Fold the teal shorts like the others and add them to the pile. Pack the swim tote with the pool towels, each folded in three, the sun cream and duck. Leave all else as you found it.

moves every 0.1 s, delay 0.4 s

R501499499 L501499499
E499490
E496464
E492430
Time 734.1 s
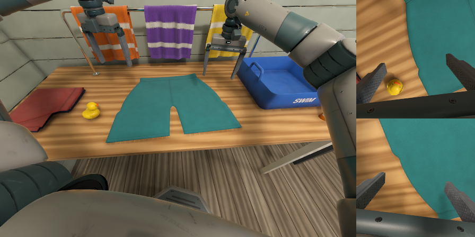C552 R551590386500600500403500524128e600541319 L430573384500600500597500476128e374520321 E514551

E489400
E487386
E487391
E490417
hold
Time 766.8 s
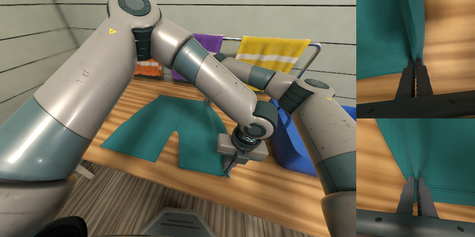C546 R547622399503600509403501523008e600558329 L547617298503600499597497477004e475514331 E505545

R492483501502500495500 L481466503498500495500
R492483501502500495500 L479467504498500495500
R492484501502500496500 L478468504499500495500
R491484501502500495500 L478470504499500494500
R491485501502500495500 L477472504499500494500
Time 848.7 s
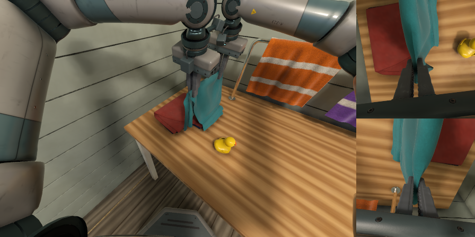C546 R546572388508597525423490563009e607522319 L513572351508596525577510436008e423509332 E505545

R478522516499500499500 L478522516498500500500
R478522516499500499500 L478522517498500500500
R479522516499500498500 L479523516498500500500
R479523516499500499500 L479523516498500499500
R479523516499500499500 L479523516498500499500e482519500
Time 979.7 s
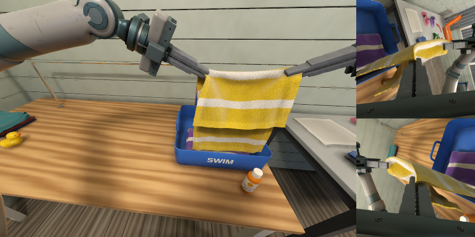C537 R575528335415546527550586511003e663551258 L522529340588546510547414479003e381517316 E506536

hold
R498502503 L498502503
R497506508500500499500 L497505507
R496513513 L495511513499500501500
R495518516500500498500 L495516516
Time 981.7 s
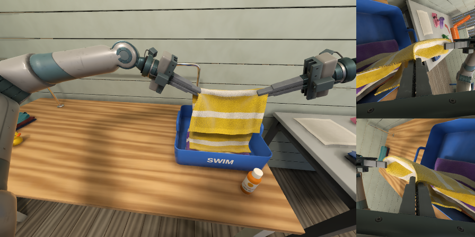C537 R575553355416548526552585511003e660559268 L521553360587548510549415480003e384533325 E506536

R501517522500501497500 L502518522
R501517523 L501518523500499502500
R501517524499500498500 L501517524
R501517524499500498500 L501517524500500502500
R502517524499500498500 L502516523500500502500
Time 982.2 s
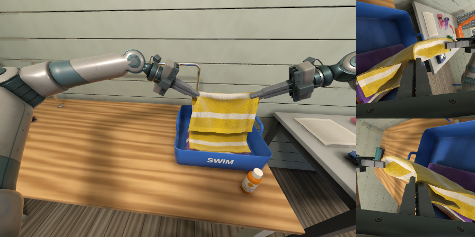C537 R576561365418550526554584510003e657561274 L522561370586551510552417480003e388538329 E506536

R502516524500501497500 L502516524499500502500
R502515523499501497500 L502515523500499503500
R501515524499501497500 L502516524500499503500e516508509
R501514524499500497500 L501515524500499503500e517507509
R501514523 L501514523e517507509
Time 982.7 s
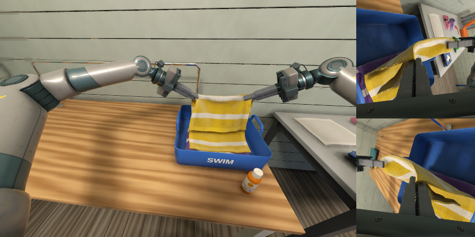C537 R577568375419553525556582509003e653562282 L523568380584553509554418480003e393543333 E506536

R501512521500500497500 L501512521500500502500
R501509517 L501509517500500502500
R500506512500501498500 L501506512
R500503506 L500503507
hold
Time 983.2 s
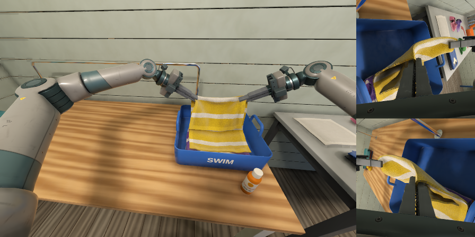C537 R578575386421556524559580508003e647563290 L524575391582556509557420481003e399546336 E506536

R499499500
hold
hold
hold
hold
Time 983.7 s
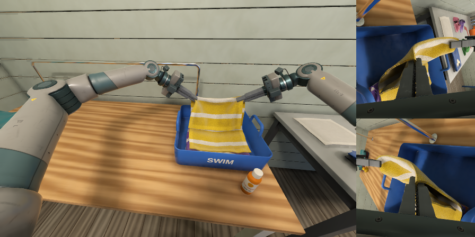C537 R578578390422557525560579508003e645564293 L525578395582557509558421481003e402548338 E506536

hold
hold
hold
hold
hold
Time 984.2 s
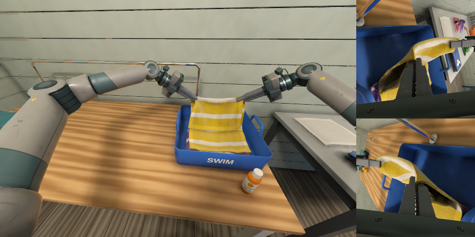C537 R578578390422557525561579508003e645563293 L525578395582557509558421481003e402548338 E506536

hold
R499503501500500498500 L499503502500500502500
R500507504500499496500 L499507504501501504500
R500514504500498493500 L500514504502502506500
R500518502501496491500 L500518502503503508500
R499520495504495490500 L500520495506505509500
R499518488506493489500 L500518488508507510500
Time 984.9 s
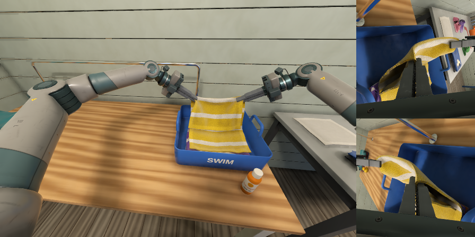C537 R578578391422558525561579508003e645563294 L525578396581558509558421480003e403548338 E506536

R500516482508491489500 L498516482510509510500
R499513479509489490500 L498513478510510509500
R499511478509489491500 L497511478511511507500e497495498
R498510477510488492500 L497510478511512506500
R497508476510488492500 L497509477511512505500
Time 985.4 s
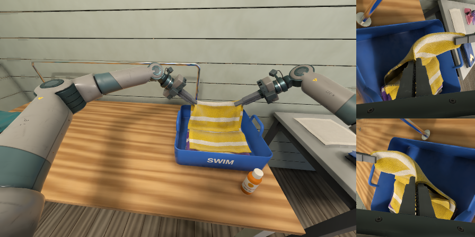C537 R578586390429566522570570516003e645564293 L525586394574566508565430471003e406547339 E506536

R498508476510487493500 L497508476511513505500
R497507476510487494500 L497507476511513504500
R498507477510487494500 L496507477511513504500
R498507478510487494500 L496507478511513503500
R498506478510487494500 L496507479511513503500
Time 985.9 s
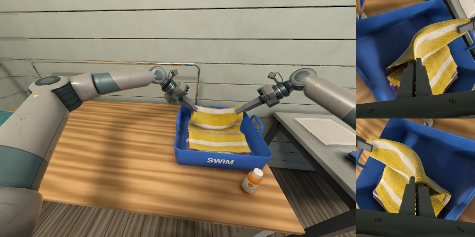C537 R578591380434572521574556537003e649565288 L525591386569572508565443450003e404545338 E506536

R498506479510487495500 L497507479511513503500e495500498
R498506480510487496500 L498506480511513503500
R499506481510486496500 L498506481511513502500
R498506482510486496500 L497505482511514502500
R498505483510486496500 L497506483510514502500
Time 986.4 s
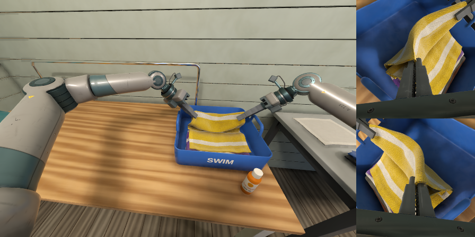C537 R577595371437575520569543558003e653567282 L523595376566574507556456430003e400545337 E506536

R498505483510486496500 L497506483510514502500
R499506484510486496500e504502492 L497506484510514502500
R499506484510486496500e504501492 L498506484511514502500
R499505484510486496500 L497505485511513502500
R498505484510486496500 L497506484511513502500
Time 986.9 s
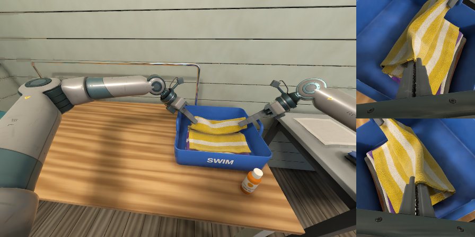C537 R577598364437576519558529576003e656569277 L523598369565576506542471414003e399546336 E506536

R498505485509486497500 L497505485510514501500
R498506485509486497500 L498506485510514501500
R499506486509486498500 L498506486510514500500e497504499
R498505486510486498500 L498506485510514500500
R498504486510486498500 L497505486510514500500
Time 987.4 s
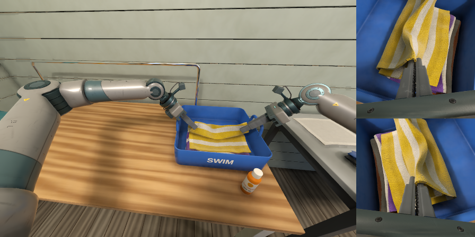C537 R577601357438577517542514590003e658569273 L522601363564577505525486404003e397548336 E506536

R498505486510486497500 L497505486510514501500
R499505486510486497500 L497505487510514501500
R499505487509486497500 L498505487510514501500
R498505488509486498500 L498505488509514500500
R498504490508487498500 L498504489508512500500
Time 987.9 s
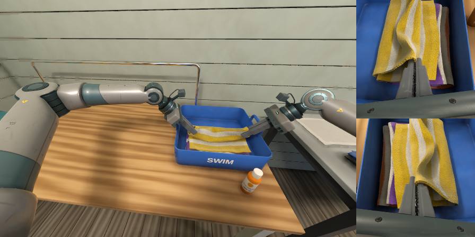C537 R576604352437576515523499597003e659571269 L521603357564577503504501400003e395549335 E506536

R499503491507490498500 L497504491507510500500
R499502493505493499500 L498502493505508500500
R499501495503496499500 L498501496503505500500
L499500498
hold
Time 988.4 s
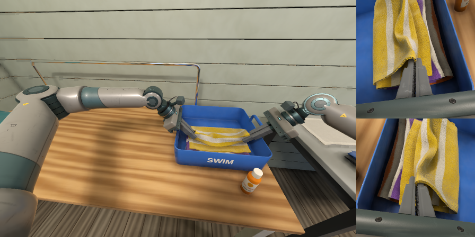C537 R576606347437577513503486599003e660572266 L521606352564577501485514402003e394551335 E506536

hold
hold
R499498498502498500500 L499499498502501499500
R500498497503496501500 L499499496503503499500
R500499495505494501500 L498499495505505498500
R500499494506493501500 L497499494506507498500
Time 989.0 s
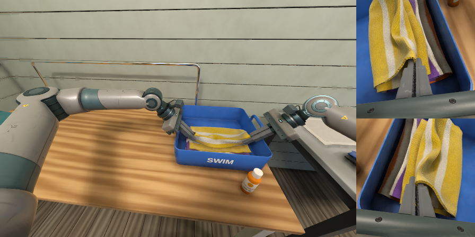C537 R576607346437577513498482598003e660573265 L520607351564577500480517404003e394552335 E506536

R500500493506492501500 L497500493507508497500
R500500493507491501500 L497500493507509497500
R500500493507491501500 L498500493507509497500
R500500493507491501500 L498501493506509498500
R500501493506492500500 L497501493506508499500
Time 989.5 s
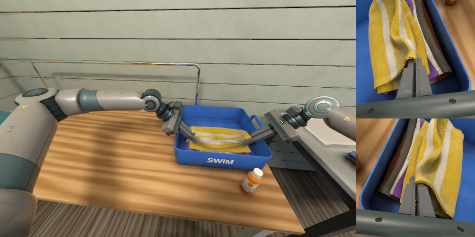C537 R576607344436575513492477597003e661573263 L520607350565576501475523406003e392554334 E506536

R500501494506492500500 L497501493506508499500
R499501495505494500500 L498501495505506499500
R499500496504495500500 L498501496504505499500
hold
R499499498
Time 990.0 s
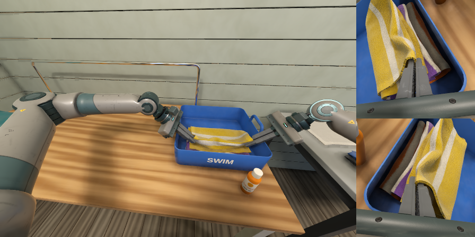C537 R577607342433573512481468593003e662574261 L519607347568574499464533413003e390556333 E506536

hold
hold
hold
hold
R499500502497504500500 L500500501496496500500e502498501
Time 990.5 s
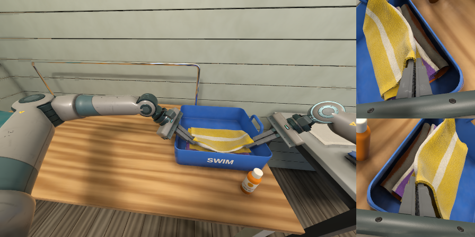C537 R577608341432573511476464590003e662575260 L519608346568573499460536416003e389557332 E506536

R499500504493509501520 L500500504493492501516
R499500504 L500500504493492501500
R499500502496505500500
hold
R499499499
hold
R500498499 L498498499
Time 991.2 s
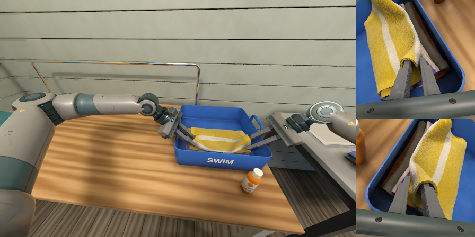C537 R577608342433573512483470594023e662575261 L519608348568574499466530411019e390556333 E506536

R503495498 L495495499
R507490497 L491491498
R511486495 L487486497
R513483494 L485483496
R515481493 L483482497
R516480493e504490491 L482481497
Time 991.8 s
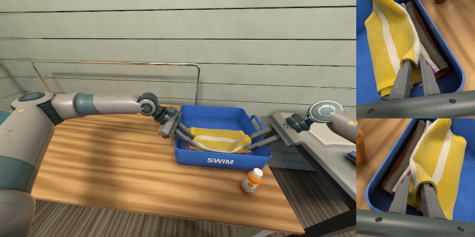C537 R578607342433573512484470594023e662574260 L518607347568574499466530411019e389555332 E506536

R518478494e504489491 L480479498
R520475495 L477475499
R524471495 L474472500
R525471496 L473471501e479489484
R518479497 L480479501
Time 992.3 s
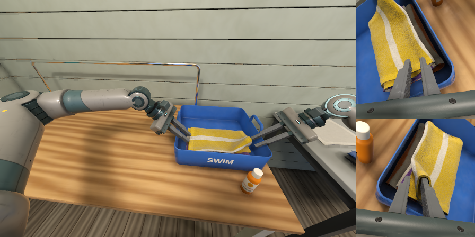C537 R584600340433573512484470594023e664570256 L511600347568573499466530411019e382552328 E506536

R509488499 L489488500
R502496499
hold
hold
hold
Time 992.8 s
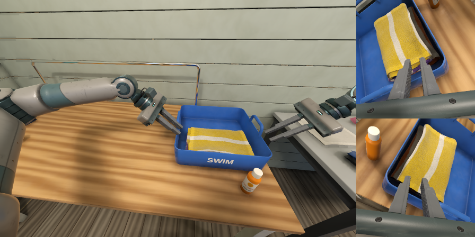C537 R593590339433573512484470594023e665567254 L502590347568573499466530411019e376549323 E506536

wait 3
E506500
E527498
E560495
E595492
E622490
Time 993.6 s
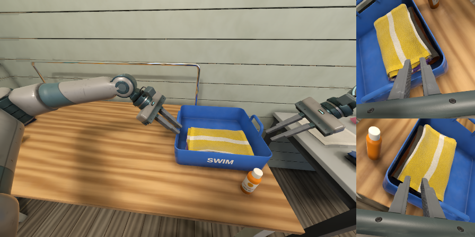C537 R594590338433573512484470594023e665567253 L503590347568574499466530411019e376548323 E506536

E633489
E628490
E607491
E572494
hold
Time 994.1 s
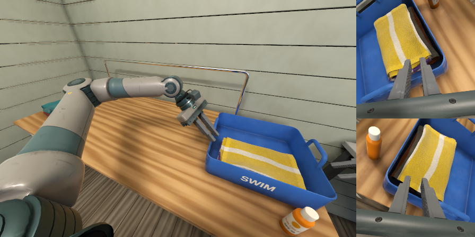C534 R633591286445573540527470591023e659567178 L555591334560574469430530435019e431549369 E533534

hold
hold
hold
hold
hold
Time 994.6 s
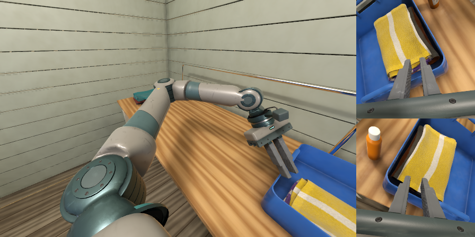C533 R644591232465573558560470574023e628568123 L590592306544574449411530466019e488550385 E555532

R498497498499500499500 L495496510499498501503
R497496496498500499505 L491493522499495502507
R495494493497499497500 L485489539499490504500
R494492491495499497503 L480487551499487505505
R493491490494498496500 L476486558499486506500e457495503
R493492489494498496503 L473486559498486507505e456496502
R493493489494498496500 L472487558498485507500e458496500
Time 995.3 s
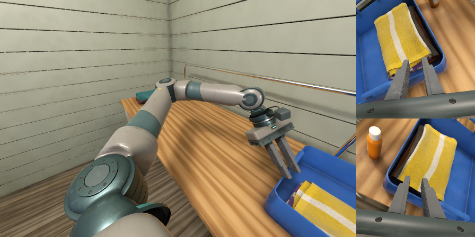C533 R644591231465574557560471575028e627567122 L589590310544574449411528464026e484550386 E555532

R493493489494499496503 L471488557498485507505e461499499
R492493489494499496500 L471489556499485507500e464499498
R492493489494498496503 L470489556499485507504e467498497
R492494489494498496500 L469491554499485507500e469498496
R492495489494498496503 L468492553499485507505
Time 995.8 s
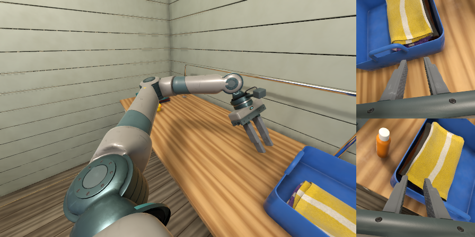C533 R642588226468581550556474578037e628565122 L579585334547577457419519445041e465549387 E555532

R491496490494499496500 L467493553499485507500
R491496489494499496503 L467494553499485507505
R491496490494499496500 L466495552499485507500
R491497489494498496504 L465496551499485507505
R491498490494498497500 L465497551499485507500e480499495
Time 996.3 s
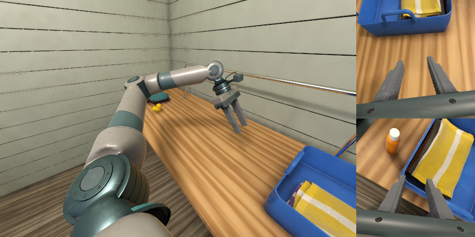C533 R639585221473587542553477582043e628563122 L567581358548581466432510428050e451548385 E555532

R490499490494498497500 L464499550499486507504
R490499491495499496500 L464500549500488506500
R490500490495499496504 L463501548500490505504
R490500490495499496500 L462501548501492504500
R490500490495499497500 L461502547501493504504
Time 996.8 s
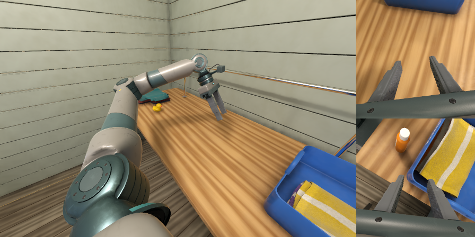C533 R635584217477591534550482584050e628561122 L552579380546585474449502414064e441549383 E555532

R490500491495498496500 L459503545502493504500
R489500491495498496504 L458503544502493504504
R489501490494499496500 L456504542502493504500
R489501490494499496500 L455506541501494504504
R489501490495499497500 L453508540501494504500
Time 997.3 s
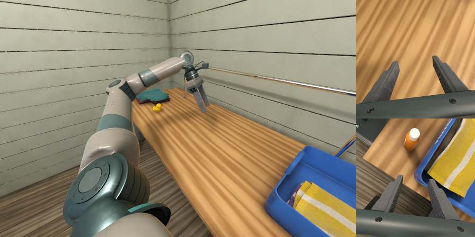C533 R631585213482595526548485586054e628560122 L536580401544588480461499408072e434552381 E555532

R489501491495499496504 L453508539501494504504
R489502491495499496500 L451509538502493504500e489500495
R489502490495499496500 L450509536502493504504
R488503490495499497500 L448510536502493504500
R488503490495499497504e500495500 L447511535502494504504
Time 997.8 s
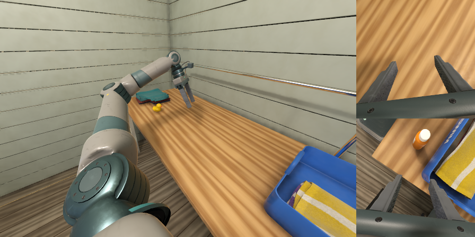C533 R627585209487597518546489588062e628559122 L517583419541590485470498405084e429554379 E555532

R488503491495498497500 L447512534502494504500
R488503491495498496500 L446514533501494504504
R487504491495499496500 L445515532501493504500
R487504491495499496503 L444516532501493504503
R488505491495499497500 L447515529502494504500
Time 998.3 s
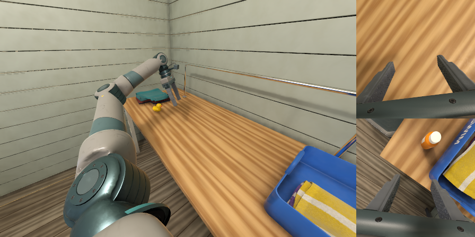C533 R622587206492599511544494590066e629557122 L496587435537592491479499402092e424555377 E555532

R489505492495499497500 L451514525502495503500
R491504494 L461511520502495503500
R493503495498499498500 L470509515
L483505508
L492501503
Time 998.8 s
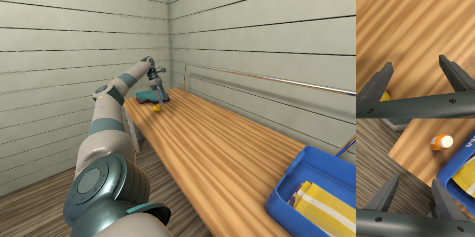C533 R617588202498600503542498591069e630556124 L472594449533594495488499401099e423556376 E555532

hold
hold
hold
hold
hold
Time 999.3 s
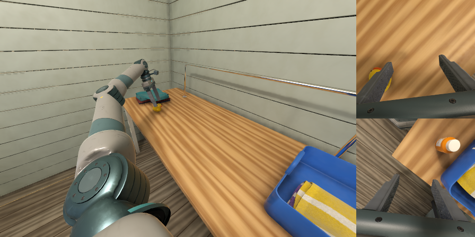C533 R615590201500600501541499591069e630556124 L463598454531595497492499400099e424556376 E555532

R500500498 L500498498
R501501498 L501498497
hold
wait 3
B502508500
B505522500
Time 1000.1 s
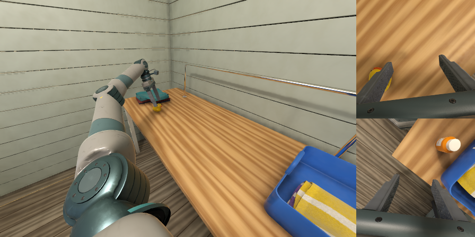C533 R615590201500600501541499591069e630556124 L463597454531595497492500400099e423556376 E555532

R499499501499500500500 B509538500
R497498504 L497504504 B511549500
B512553501
B511548500
B509537500
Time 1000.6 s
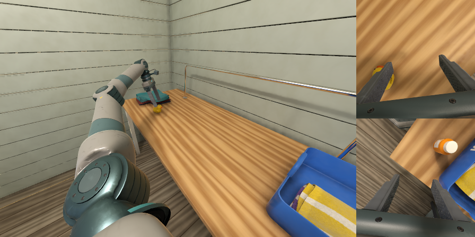C532 R615591202500600501541499591069e629556126 L463596455531595498492500400099e423556378 E555532

B505521500
hold
hold
hold
hold
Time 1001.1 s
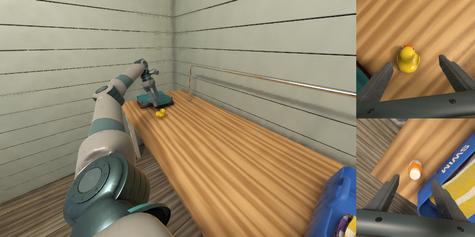C533 R616590200500600499541500591069e630556122 L463598453531595497492499400099e424556374 E555532

hold
hold
hold
hold
hold
